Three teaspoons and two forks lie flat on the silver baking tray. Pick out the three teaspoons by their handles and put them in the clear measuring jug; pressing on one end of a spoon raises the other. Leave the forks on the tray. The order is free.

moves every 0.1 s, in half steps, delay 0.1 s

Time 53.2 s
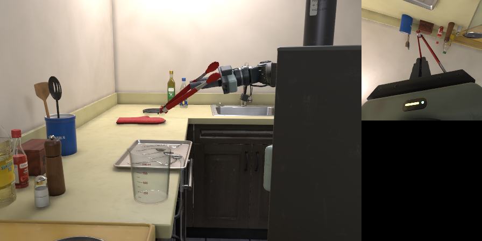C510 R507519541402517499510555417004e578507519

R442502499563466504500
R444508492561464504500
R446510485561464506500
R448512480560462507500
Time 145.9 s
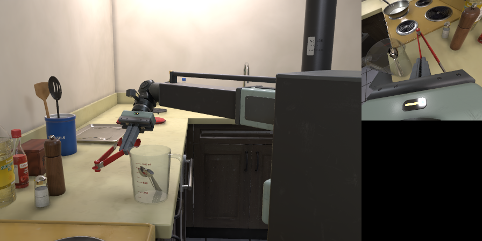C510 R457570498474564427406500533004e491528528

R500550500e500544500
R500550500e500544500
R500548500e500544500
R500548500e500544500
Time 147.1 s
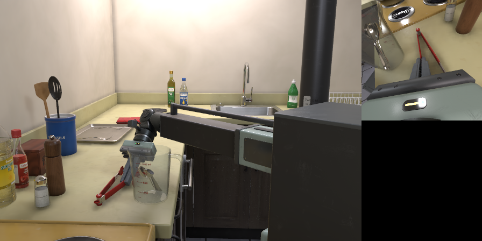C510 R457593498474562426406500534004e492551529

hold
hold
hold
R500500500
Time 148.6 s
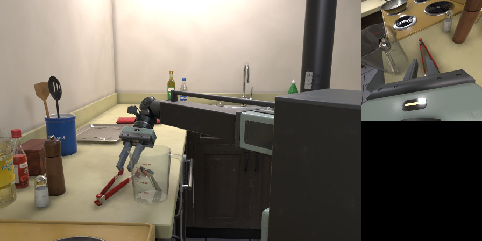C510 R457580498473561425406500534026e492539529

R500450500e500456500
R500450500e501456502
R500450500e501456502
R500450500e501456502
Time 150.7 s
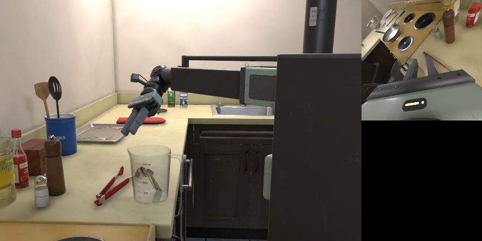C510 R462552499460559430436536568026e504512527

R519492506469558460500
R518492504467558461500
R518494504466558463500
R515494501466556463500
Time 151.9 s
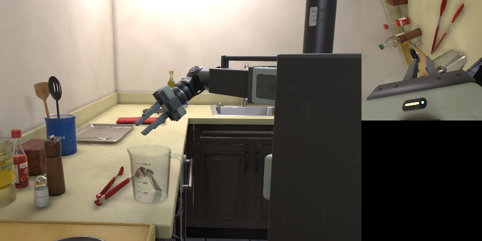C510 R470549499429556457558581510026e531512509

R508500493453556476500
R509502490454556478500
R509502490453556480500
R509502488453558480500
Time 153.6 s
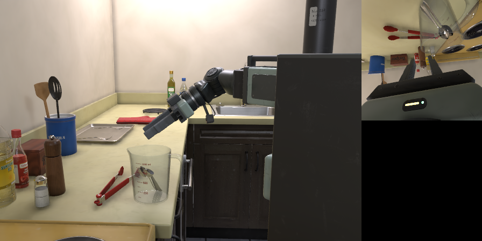C510 R475551493420559492515507401040e544512479

R504516499492514490500
R505522496489516487500
R505528496488518485500
R505530496490516482500
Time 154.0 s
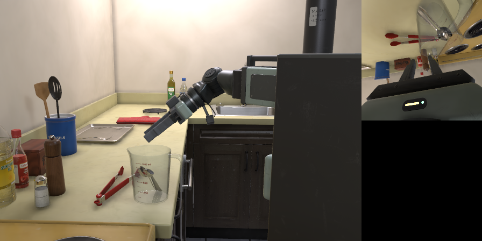C510 R476555492423564495506500400040e543512476

R508534497491514480500
R506536500494514477500
R506536500496510476500
R506536500496508476500
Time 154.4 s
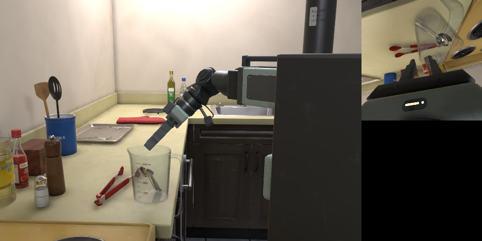C510 R477562492433574499494493400040e538512474

R506532500496506476500
R504526499495504480500
R504518501497502486500
R503512501499502490500
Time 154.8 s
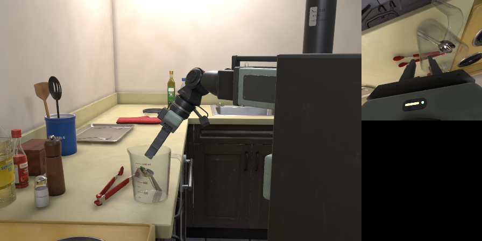C510 R478568492446584500488492401040e532512474

hold
hold
R502500499
R502500499500500500460
hold
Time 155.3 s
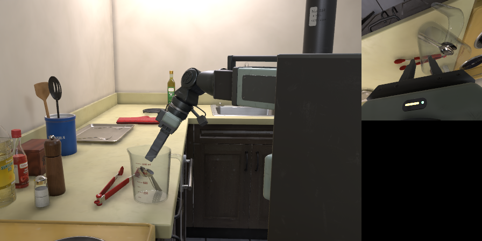C510 R479570492450586500486492401040e530512475

hold
hold
hold
hold
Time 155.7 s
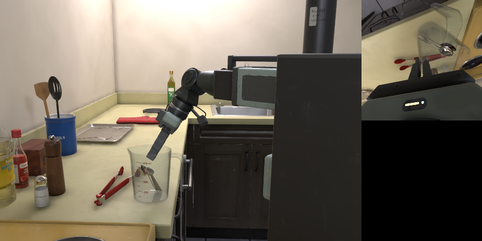C510 R479570492450586500486492401008e530512475

hold
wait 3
R500494500
R500482500e499482503
R499464498e501468502
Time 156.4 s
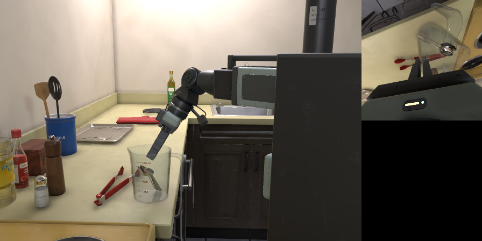C510 R479569492450586500486492401008e530512474

R499452498e503458501
R500450500e503454503
R503456501e501458504
R502470499e499472503
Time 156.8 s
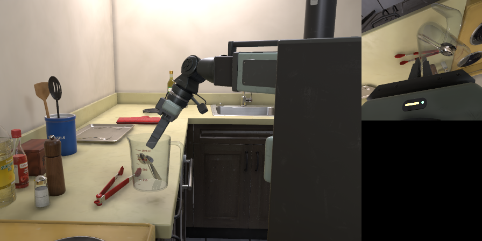C510 R478560492449586500486492401008e530503474

R500488500498500501500e499490503
hold
hold
hold
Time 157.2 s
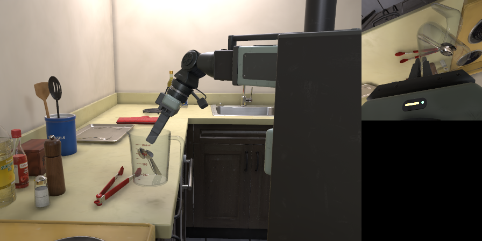C510 R478557492449586500486492401008e530499475

R499500504
R499500515498502501500
R497500529498506501500
R496500542500508500500
R491500560500510500500
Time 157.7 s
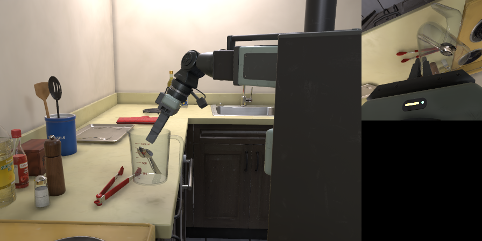C510 R478557496449586501484491402008e528499479

R490500574500512500500
R489500584500514500500
R489498591500516500500
R488498593500518500500
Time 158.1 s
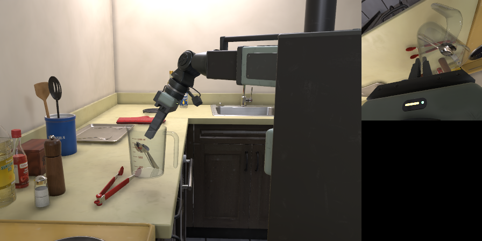C510 R476557510450586505476491403008e526499489

R486498594500518500500
R488498593500516500500
R488498593500516500500
R487498591500516500500
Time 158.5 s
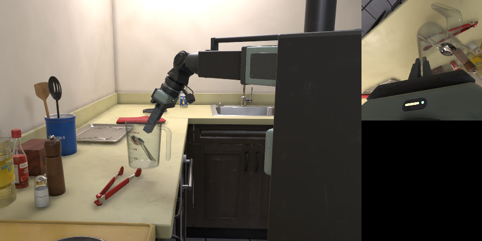C510 R473557531451586511464491407008e521499505

R487498591500518500500
R488498593500518500500
R488498593500516500500
R486498592500516500500
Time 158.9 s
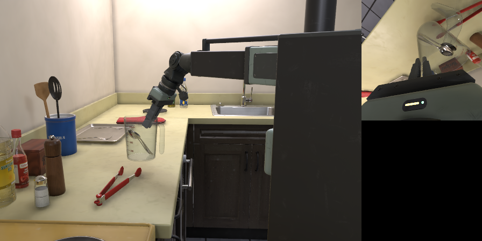C510 R470557551453586517452491412008e517499520

R486498592500518500500
R488498593500518500500
R487498591500516500500
R487498585501516502500
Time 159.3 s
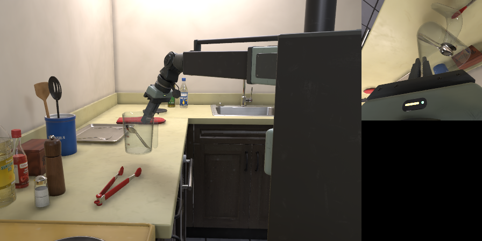C510 R467558572456587523442492419008e511499536

R487498577501514502500
R490498563500512500500
R494498549500510500500
R496498531
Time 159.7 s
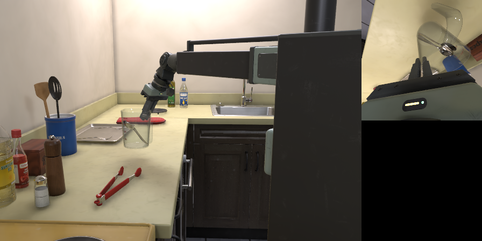C510 R464557589458587528433492426008e506499550

R498498518498502501500
R499498509498502501500
hold
R499498498501500502500
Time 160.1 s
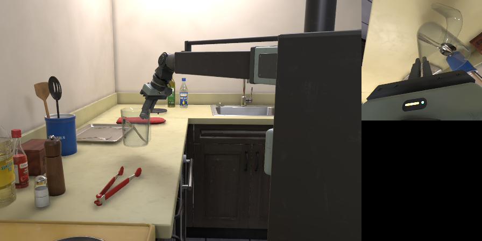C510 R463557594459587529431491428008e505499554

hold
hold
R502510499e502512499
R502526499e502528499
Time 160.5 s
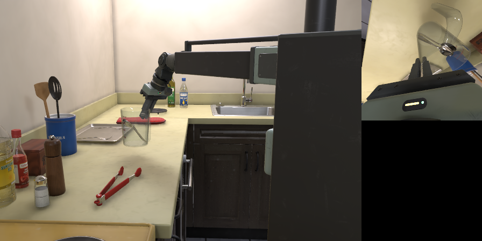C510 R463557594459586529431491428008e505499554

R500542500e498540501
R500548500e496544501
R500546500e498544501
R500534500e502538499
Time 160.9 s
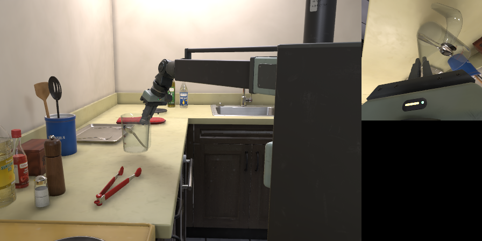C510 R463565594459586529431492428008e505507554

R502518499e500520500
hold
hold
hold
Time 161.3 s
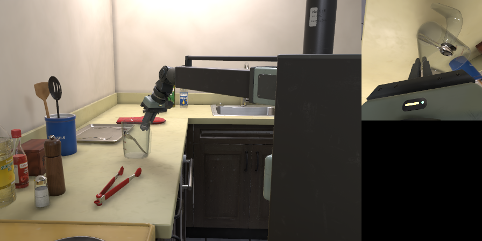C510 R463570593458586529431491428008e505512554

hold
R500500500500500500534
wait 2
R500500500
hold
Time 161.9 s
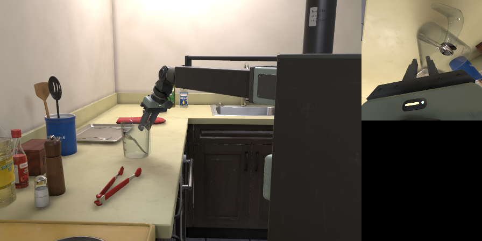C510 R463570594459586529431492428042e505512554

hold
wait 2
R498494501503500503500
R498484501509502507500
R499470503516502516500
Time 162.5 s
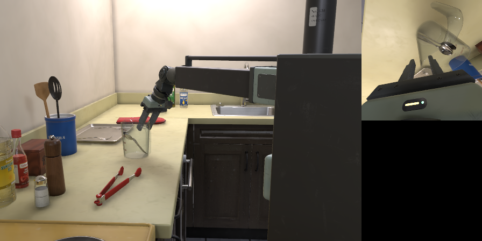C510 R463569594457585531431492428042e505512553

R501456502521502522500
R503444503524504527500
R505436502528504526500
R511432500530504525500
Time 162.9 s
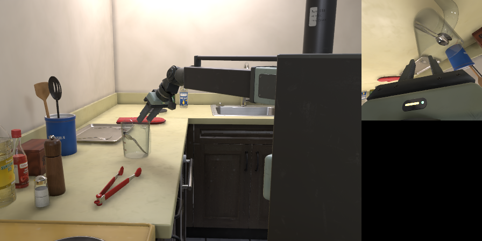C510 R463558594443568547431492428042e515512542

R520428497530502525500
R550434491527504522500
R581442484525506517500
R599456480520506510500
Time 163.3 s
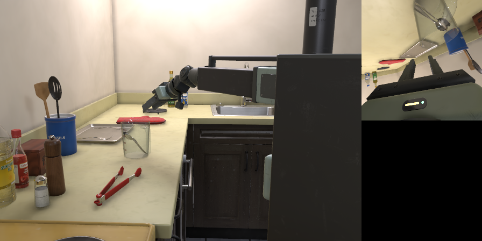C510 R474544592436548560430496429042e529512531

R603470481515504505518
R593480482510504503500
R581488484507504502500
R557494488
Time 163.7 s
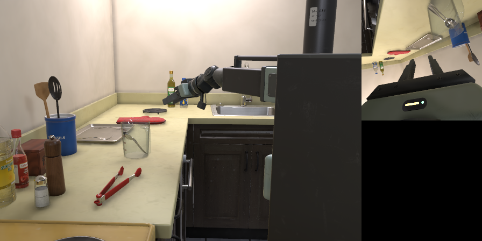C510 R492540588436541565428499431042e544512524

R536498494502502499500
R516500498
hold
hold
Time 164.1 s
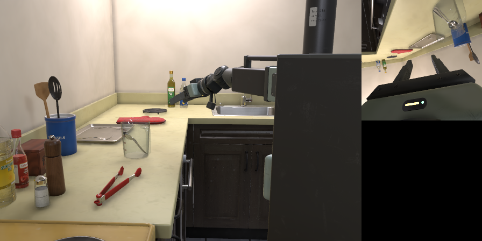C510 R499539587437540567427500431060e551512520

hold
hold
hold
hold
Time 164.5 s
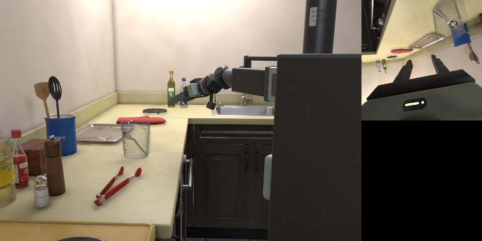C510 R499539587437541567427500431060e551512521

hold
hold
hold
hold
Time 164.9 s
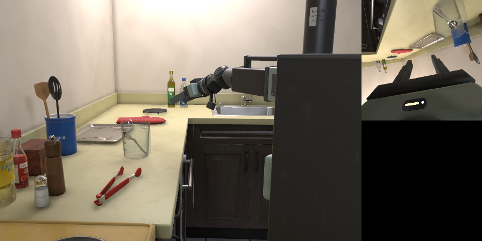C510 R499539587437541567427500431060e551512521

done
